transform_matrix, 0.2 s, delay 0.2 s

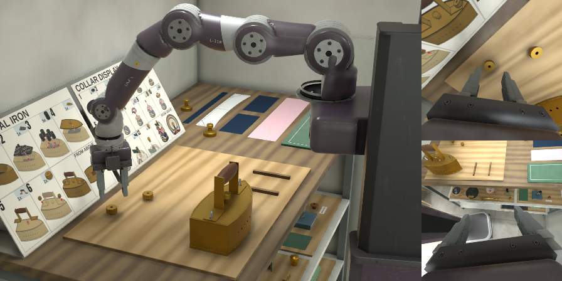R 352 -80 263, -1 68 -73, 100 1 -1, 94. L 68 693 71, 0 -2 -100, 41 -91 2, 46. Base. Camera -1384 241 818, 92 13 -37, 14 -99 1
right matrix: 0.000 1.000 -0.011 0.352 0.733 0.007 0.680 -0.080 0.681 -0.008 -0.733 0.263; gripper: 0.094
left matrix: 0.910 0.415 0.003 0.068 0.415 -0.910 -0.018 0.693 -0.004 0.018 -1.000 0.071; gripper: 0.046
base: 0.000 0.000 0.000

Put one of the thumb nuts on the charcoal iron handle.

right matrix: 0.000 1.000 -0.010 0.352 0.731 0.007 0.682 -0.081 0.682 -0.007 -0.731 0.263
left matrix: 0.910 0.416 0.002 0.069 0.416 -0.910 -0.010 0.701 -0.003 0.009 -1.000 0.067
